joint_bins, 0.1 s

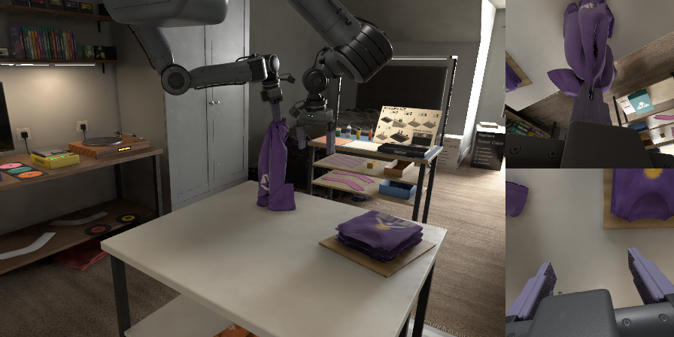R joints 8 49 -32 115 -84 -51 130, 332 -281 323, 13 -2 -99, -9 -100 0, 94. L joints 18 -9 -37 84 38 -90 137, 507 -19 368, 21 -10 -97, 67 74 7, 4. Torso joints 786. Base. Camera -669 -774 577, 77 57 -29, 60 -80 1

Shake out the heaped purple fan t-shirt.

128 128 128 128 128 128 128 255 122 129 128 127 131 132 129 0 128 128 128 128
